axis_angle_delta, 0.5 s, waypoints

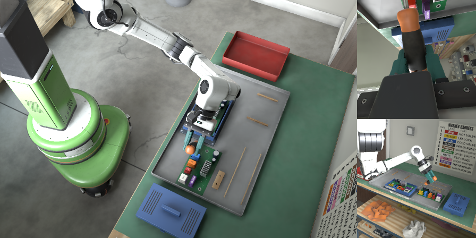R 690 -264 150, -14 -66 -74, 98 -21 0, 33. Base. Camera 770 -751 1187, -13 49 -86, 97 24 -1

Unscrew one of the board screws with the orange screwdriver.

position: 0.9 4.0 2.7; rotation: 0.98 -0.20 0.00 14.8; gripper: 0.0
base: 0.0 0.0 0.0
